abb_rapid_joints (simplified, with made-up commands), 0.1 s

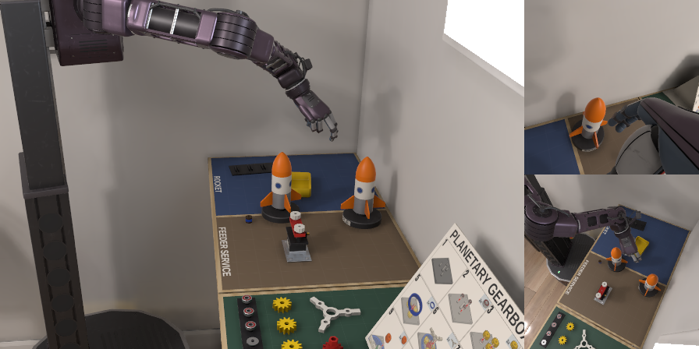R joints 85 46 -114 91 47 -65 138, 579 -252 244, 26 26 -93, 41 -90 -14, 70, tips 12 -2 104, 20 81 106, 5 81 105, -8 34 55, -18 33 50. Torso joints 858. Base. Camera -129 -1662 873, 32 84 -44, 93 -36 1
MoveAbsJ [85.4,45.6,-113.6,91.3,47.3,-64.8,138.4], v10, fine, tool0;
g_MoveTo 70.4;
Set_thumb [12.4,-2.2,104.2];
Set_index [19.8,80.5,105.6];
Set_middle [5.3,81.1,105.4];
Set_ring [-8.3,33.7,55.4];
Set_little [-17.8,32.8,50.1];
Set_torso [858.2];
Set_base [0.0,0.0,0.0];

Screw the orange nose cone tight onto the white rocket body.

Stop;
